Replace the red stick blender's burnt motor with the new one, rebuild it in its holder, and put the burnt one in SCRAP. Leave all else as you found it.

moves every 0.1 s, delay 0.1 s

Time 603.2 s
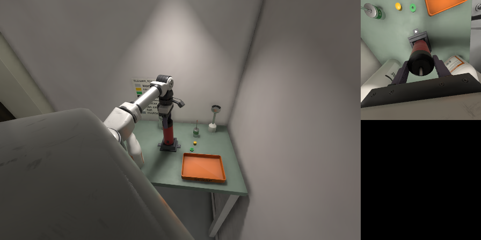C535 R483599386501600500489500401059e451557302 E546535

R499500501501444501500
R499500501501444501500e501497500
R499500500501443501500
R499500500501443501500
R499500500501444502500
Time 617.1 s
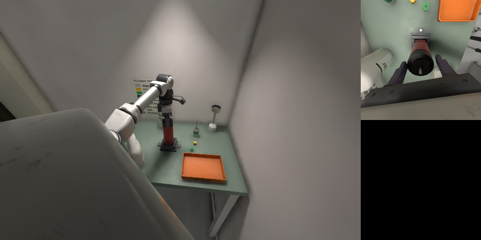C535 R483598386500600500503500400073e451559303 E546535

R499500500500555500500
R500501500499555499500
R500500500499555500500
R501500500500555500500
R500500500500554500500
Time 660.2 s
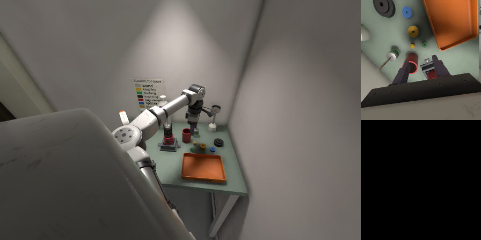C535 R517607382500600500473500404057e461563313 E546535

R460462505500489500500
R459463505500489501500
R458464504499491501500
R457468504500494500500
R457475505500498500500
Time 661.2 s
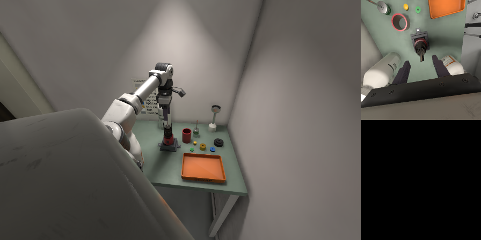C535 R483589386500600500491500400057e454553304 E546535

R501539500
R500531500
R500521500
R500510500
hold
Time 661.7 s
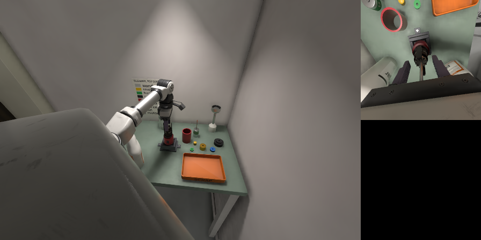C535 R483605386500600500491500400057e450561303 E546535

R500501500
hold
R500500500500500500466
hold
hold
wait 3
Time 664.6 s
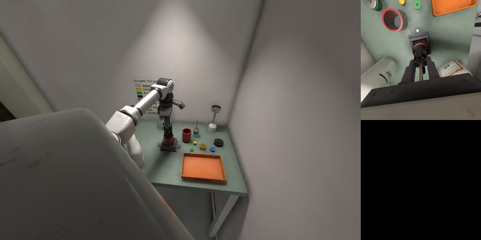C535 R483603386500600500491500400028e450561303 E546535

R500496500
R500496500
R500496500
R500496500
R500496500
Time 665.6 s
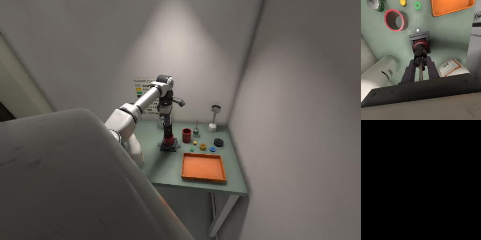C535 R483599386500600500491500400028e451559303 E546535

R501496500
R500497500
R500497500
R500496500
R500496500
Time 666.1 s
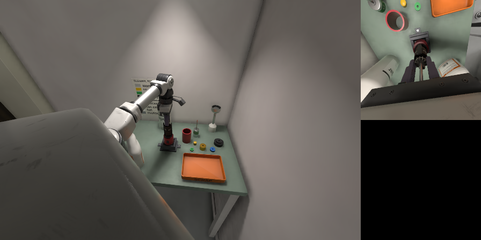C535 R483598386500600500491500400028e451558303 E546535

R500496500
R500497500
R500496500
hold
R500496500
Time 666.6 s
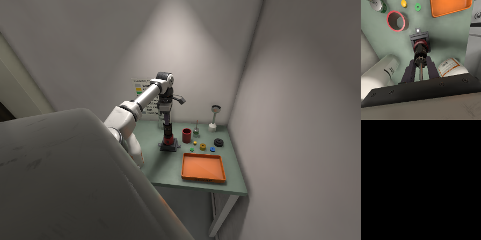C535 R483596386500600500491500400028e452558303 E546535

R499496500
R500496500
R500497499
R500497499
R499496500
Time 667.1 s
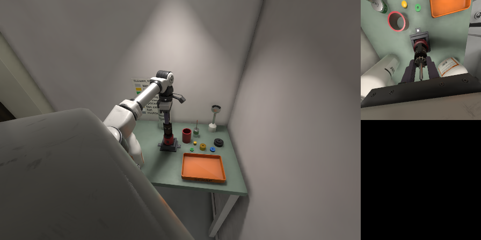C535 R483594386500600500491500400028e452557303 E546535

R500496500
R500496500
R500497500
R500497500
R500497500
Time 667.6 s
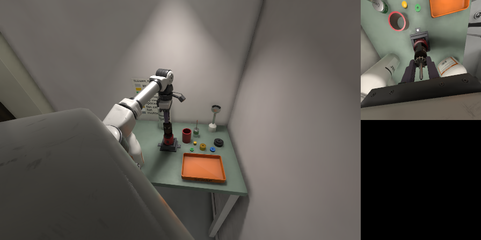C535 R483593386500600500491500400028e452556303 E546535

R500496500
R500496500
R500496500
R500496500
R500496500
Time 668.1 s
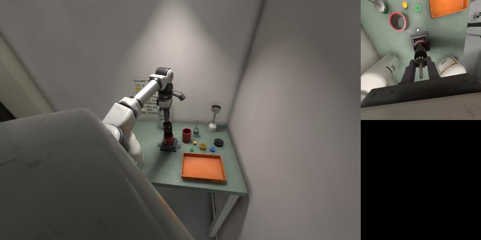C535 R483591386500600500491500400028e453555303 E546535

R500496500
R500497500
R500497500
R500496500
R500496500
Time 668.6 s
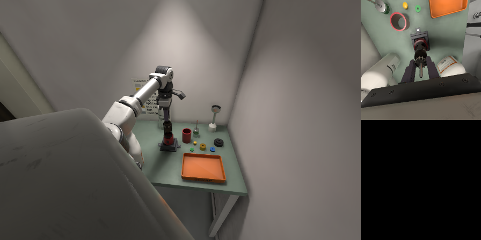C535 R483590386500600500491500400028e453554303 E546535

R500496500
R501497500
R501496500
R500496500
R500496500
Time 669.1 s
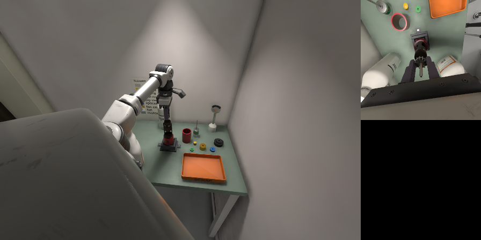C535 R483588386500600500491500400028e454554303 E546535

R500495500
R500494500
R500493500
R500495500
hold
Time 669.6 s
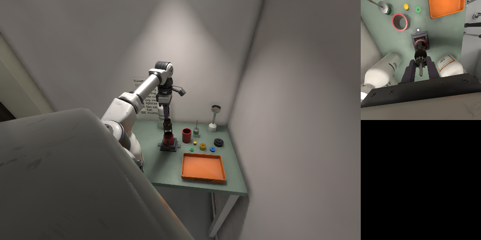C535 R483585386500600500491500400028e454552304 E546535

hold
hold
hold
hold
hold
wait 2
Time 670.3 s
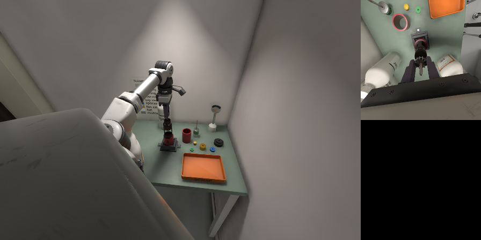C535 R483585386500600500491500400028e454552304 E546535

hold
hold
hold
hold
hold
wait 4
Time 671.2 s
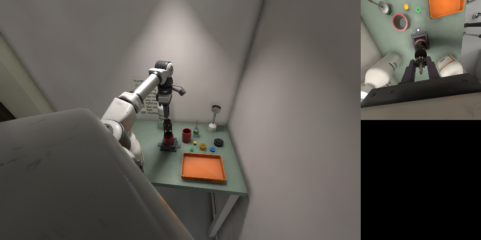C535 R483585386500600500491500400028e454552304 E546535

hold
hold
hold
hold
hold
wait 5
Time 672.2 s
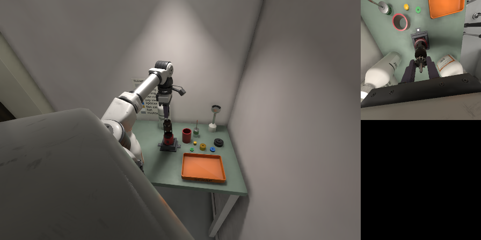C535 R483585386500600500491500400028e454552304 E546535

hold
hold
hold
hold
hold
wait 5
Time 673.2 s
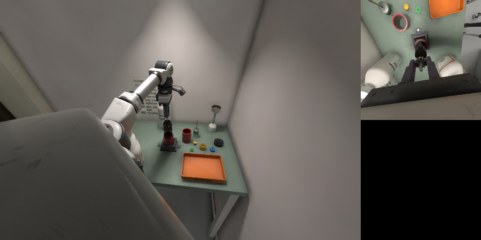C535 R483585386500600500491500400028e454552304 E546535

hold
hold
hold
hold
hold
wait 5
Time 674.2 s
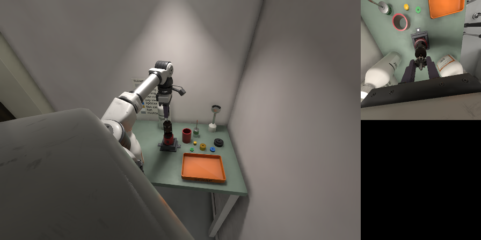C535 R483585386500600500491500400028e454552304 E546535

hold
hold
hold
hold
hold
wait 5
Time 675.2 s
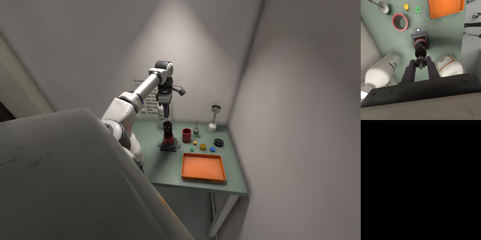C535 R483585386500600500491500400028e454552304 E546535

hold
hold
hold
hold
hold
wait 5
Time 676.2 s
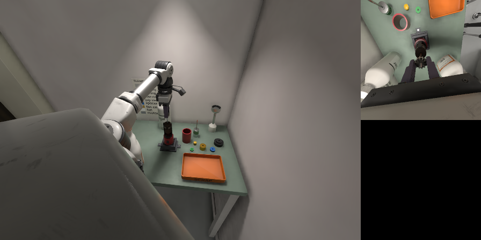C535 R483585386500600500491500400028e454552304 E546535

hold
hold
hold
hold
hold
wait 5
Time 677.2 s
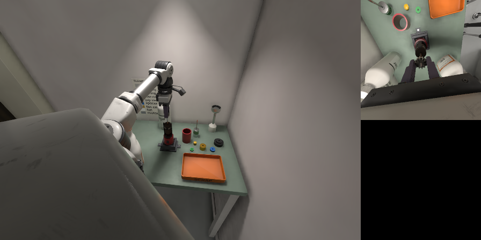C535 R483585386500600500491500400028e454552304 E546535

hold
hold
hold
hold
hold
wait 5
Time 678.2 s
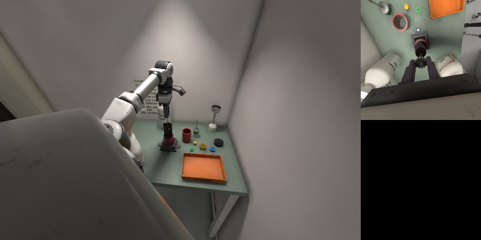C535 R483585386500600500491500400028e454552304 E546535

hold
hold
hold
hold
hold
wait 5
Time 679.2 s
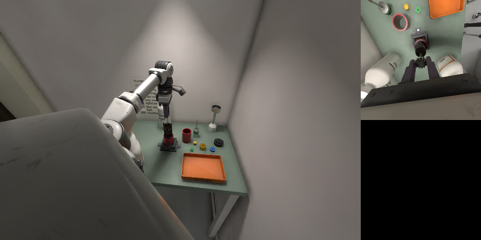C535 R483585386500600500491500400028e454552304 E546535

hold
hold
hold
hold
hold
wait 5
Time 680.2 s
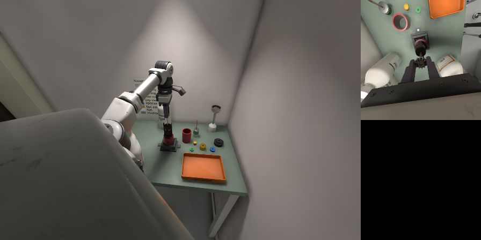C535 R483585386500600500491500400028e454552304 E546535

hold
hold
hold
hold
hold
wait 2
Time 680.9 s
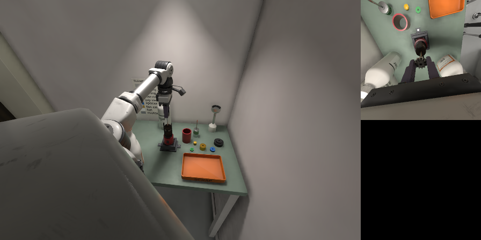C535 R483585386500600500491500400028e454552304 E546535

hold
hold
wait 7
R500489498500500500492
R501479495
R504481485
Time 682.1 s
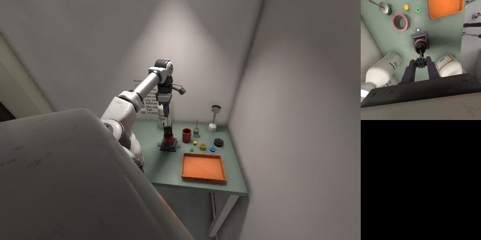C535 R483582385500600500491500400028e455551303 E546535

R507495474
R509510462
R511521456
R511530455
R511536458e475510472
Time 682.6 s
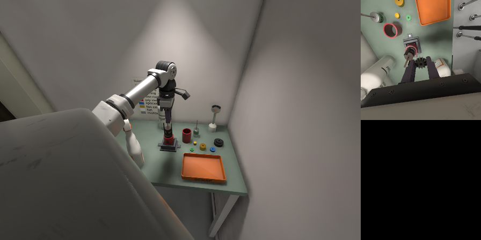C535 R487584369499600501491501400028e446551294 E546535

R509542464e480505473
R507547470499500499500
R505551477
R504553485
R502555491
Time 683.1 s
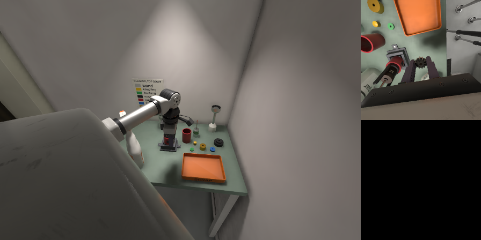C535 R490607354500600500491500400028e436557283 E546535

R501555494
R501555497
R500553499
R500546500
R500536499
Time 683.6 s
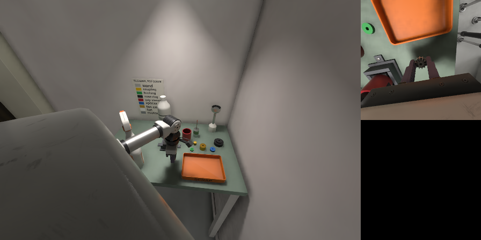C535 R491635352500600500491500400028e433570282 E546535

R500524499
R500515500
hold
R500504500
hold
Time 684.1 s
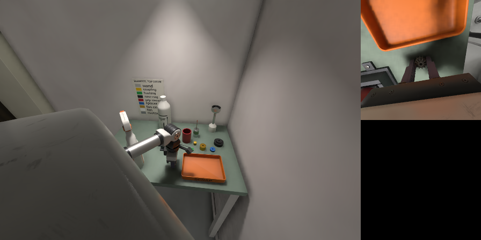C535 R491643352500600501491501400028e433575283 E546535

hold
R500504500499500500519
hold
hold
hold
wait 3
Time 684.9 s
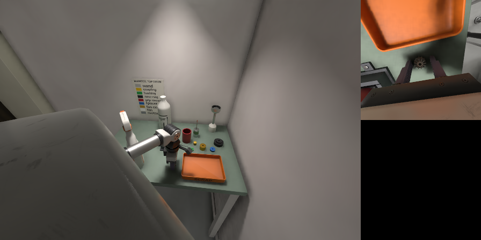C535 R491643351501600500491500400046e432576283 E546535

hold
R500492504
R500480504
R500465502
R499456500
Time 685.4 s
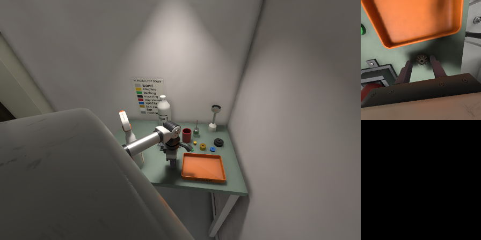C535 R491638352500600500491500400047e433573282 E546535

R496450502
R494448504
R491447506
R488447507
R485448511
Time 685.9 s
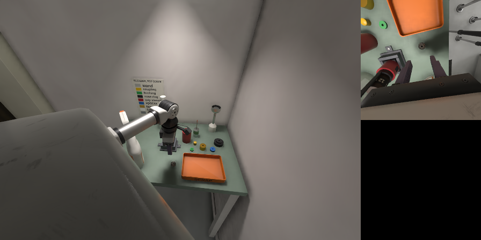C535 R488612353500600500491500400047e434561281 E546535

R483450514
R481453519
R480456523
R483460531
R489466538
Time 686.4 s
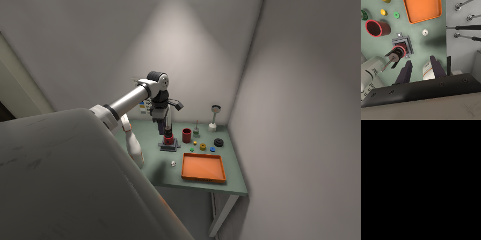C535 R479588363501600500491500400047e438551283 E546535

R500479545501500501500
R509492548
R514508541
R514520529
R509531515
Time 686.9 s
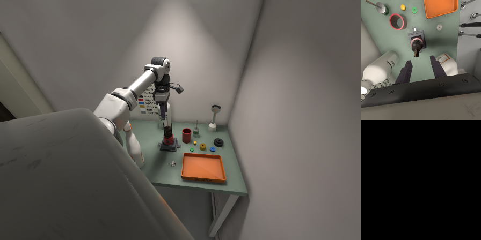C535 R481582383501600500491500400047e452547299 E546535

R503535506
R500530501
R499521500
R500511500
hold
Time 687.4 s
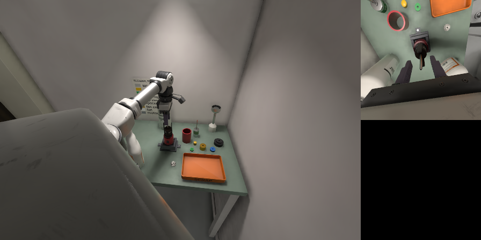C535 R482596386500600500491500400047e452554302 E546535

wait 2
R500500500500500500460
R500500500500500500460
R500500500500500500460
hold
R500500500500500500460
hold
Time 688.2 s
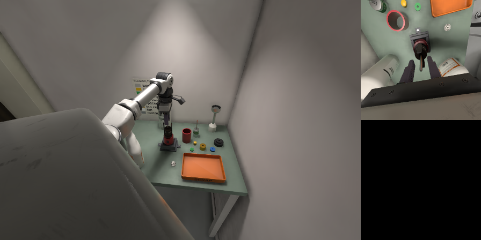C535 R482596386500600500491500400026e452555302 E546535

hold
hold
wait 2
R500490500
R500480500
R501473500
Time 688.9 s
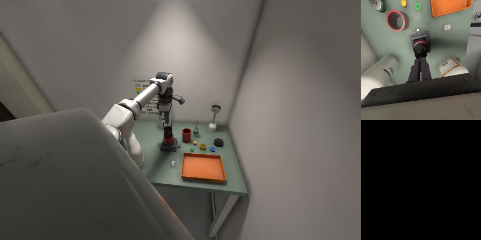C535 R482595386500600500491500400006e452554302 E546535

R501472499
R500471500
R500471500
R500471500
R500472500
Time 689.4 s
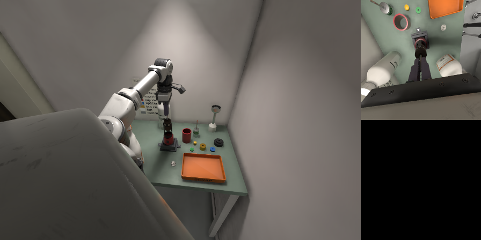C535 R483581386500600500491500400006e456548303 E546535

R500472500
R502473499e509493504
R509478492e503499502
R518487484
R529500474
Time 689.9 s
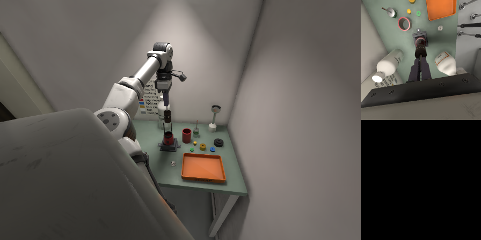C535 R484568385500600500491500400006e460544304 E546535

R536510467e484498485
R540519464e484500485
R541524464
R540528465
R539530466
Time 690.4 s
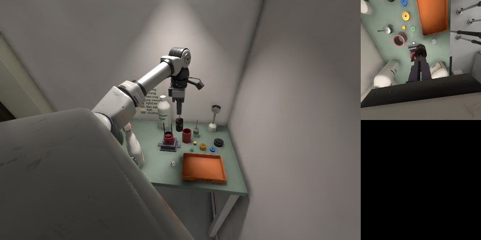C535 R501573369499600501491501400006e453544298 E546535

R538532467
R536534468
R534538470
R532541472
R528545475
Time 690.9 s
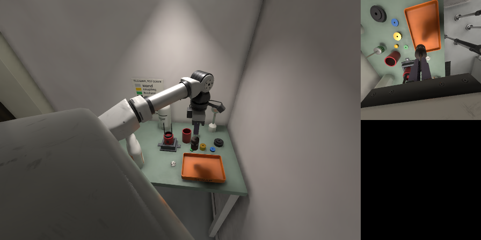C535 R520590353500600501491501400006e450549297 E546535

R523547479
R514545487
R507538493
R502527498
R501516499
